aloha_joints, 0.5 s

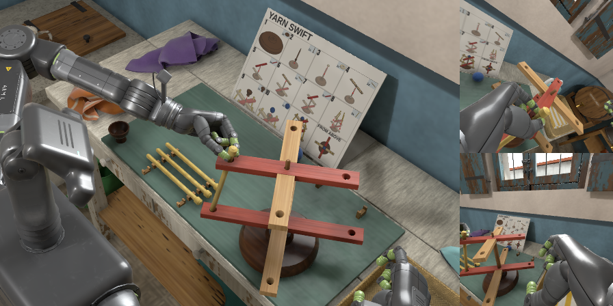R joints 66 108 -49 106 154 -51 -13, 384 -387 325, 13 69 -71, 94 14 31, 33, tips 15 13 110, 15 80 110, 7 43 74, -10 40 66, -21 39 60. L joints 119 52 -108 125 69 -14 122, 431 -7 298, -17 -94 -30, -98 13 15, 0, tips 15 -36 124, 16 -57 125, 7 -45 63, -10 -43 56, -22 -42 51. Torso joints 238. Base. Camera -108 -576 1119, 48 50 -72, 73 -69 0
[2.075, 0.909, -1.894, 2.178, 1.202, -0.248, 2.125, 0.00, 0.015, -0.036, 0.124, 0.016, -0.057, 0.125, 0.007, -0.045, 0.063, -0.010, -0.043, 0.056, -0.022, -0.042, 0.051, 1.145, 1.887, -0.858, 1.856, 2.681, -0.894, -0.231, 0.35, 0.015, 0.013, 0.110, 0.015, 0.080, 0.110, 0.007, 0.043, 0.074, -0.010, 0.040, 0.066, -0.021, 0.039, 0.060, 0.238, 0.000, 0.000, 0.000]

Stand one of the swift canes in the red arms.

[1.943, 0.913, -1.740, 2.250, 0.978, -0.392, 2.344, 0.00, 0.017, -0.050, 0.119, 0.018, -0.043, 0.120, 0.007, -0.045, 0.063, -0.010, -0.043, 0.056, -0.021, -0.041, 0.052, 1.146, 1.887, -0.859, 1.856, 2.681, -0.894, -0.231, 0.35, 0.015, 0.013, 0.110, 0.016, 0.081, 0.111, 0.007, 0.044, 0.073, -0.010, 0.040, 0.066, -0.021, 0.039, 0.060, 0.238, 0.000, 0.000, 0.000]
